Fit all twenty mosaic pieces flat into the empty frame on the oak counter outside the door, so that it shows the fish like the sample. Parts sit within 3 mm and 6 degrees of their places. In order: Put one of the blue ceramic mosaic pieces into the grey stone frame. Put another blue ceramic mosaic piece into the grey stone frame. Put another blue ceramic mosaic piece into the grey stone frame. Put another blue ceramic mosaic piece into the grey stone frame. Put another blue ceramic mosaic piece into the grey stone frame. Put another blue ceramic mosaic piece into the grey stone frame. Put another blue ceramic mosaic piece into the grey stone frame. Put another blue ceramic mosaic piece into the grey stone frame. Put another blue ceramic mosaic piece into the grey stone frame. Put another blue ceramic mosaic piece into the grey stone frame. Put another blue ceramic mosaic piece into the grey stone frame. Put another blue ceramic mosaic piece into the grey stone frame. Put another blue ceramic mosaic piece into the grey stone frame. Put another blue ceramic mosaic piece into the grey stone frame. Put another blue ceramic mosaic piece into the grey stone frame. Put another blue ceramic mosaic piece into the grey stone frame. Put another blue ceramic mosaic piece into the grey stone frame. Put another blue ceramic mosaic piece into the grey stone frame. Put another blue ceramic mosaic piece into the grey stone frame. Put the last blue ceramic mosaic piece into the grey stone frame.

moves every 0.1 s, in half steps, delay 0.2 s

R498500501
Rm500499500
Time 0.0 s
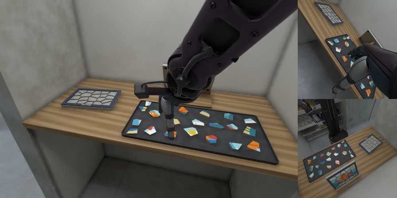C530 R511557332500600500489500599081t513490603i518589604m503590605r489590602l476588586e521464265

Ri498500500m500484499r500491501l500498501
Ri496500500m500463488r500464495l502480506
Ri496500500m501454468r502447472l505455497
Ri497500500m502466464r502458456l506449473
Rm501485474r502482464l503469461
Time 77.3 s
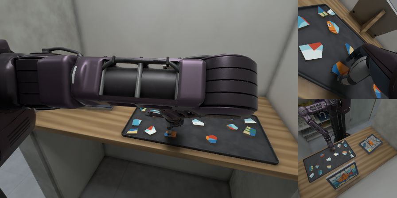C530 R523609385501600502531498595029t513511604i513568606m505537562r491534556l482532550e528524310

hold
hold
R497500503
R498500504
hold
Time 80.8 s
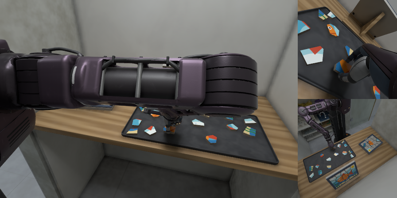C530 R522607386500600502531498595018t513518604i513560605m506537554r492534549l482533544e529523311

R390488590500488500500
R387496587500488500500
R386498585500488500500e482538628
R385498584500488500500
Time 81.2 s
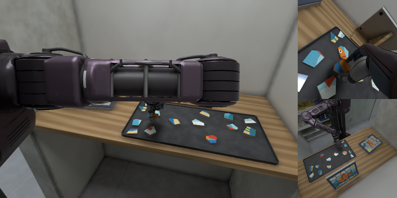C530 R502601403501600502523498597019t513518604i513560605m506538553r492535548l482535543e530529327

R382498581500486500500
R383500575500486500500
R380498575501488502500
R379498573501488502500e428520610
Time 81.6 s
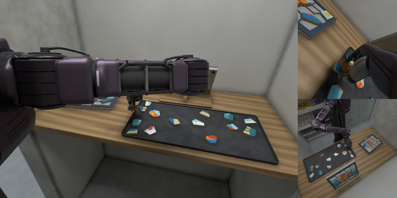C530 R479601419501600501515499599019t513518604i513560605m506538553r492535548l482535543e525537353

R376498570500488500500e418514605
R376500567502488499500e411516596
R374500564500488500500e406512587
R374498561500488500500
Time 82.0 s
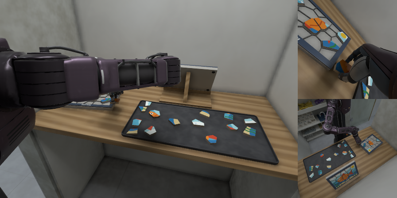C530 R455601434500600501506499600019t513518604i513560605m506538553r492535548l482535543e510541375

R374498559500488500500
R378502553503488500500
R385508547503488500500
R412516535501490502500e415510529
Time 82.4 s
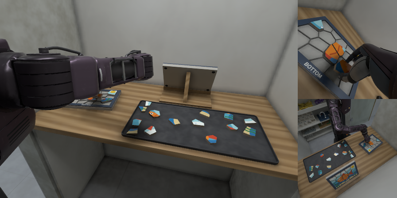C530 R433601445500600500499500600019t513518604i513560605m506538553r492535548l482535543e490544392

R443524522
R471522512
R488514502
hold
